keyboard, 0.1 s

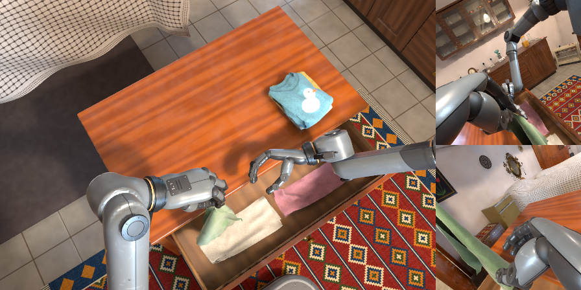R 110 933 248, -55 35 -76, -81 0 58, 33, tips 17 21 124, 26 71 125, 6 72 125, -15 72 121. L -17 730 154, 35 94 -2, -86 31 -41, 0, tips 15 -47 120, 24 -54 124, 6 -57 124, -13 -50 121. Base. Camera 1834, -1 93 36, 100 1 0

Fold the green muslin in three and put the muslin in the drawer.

R> a1 s3
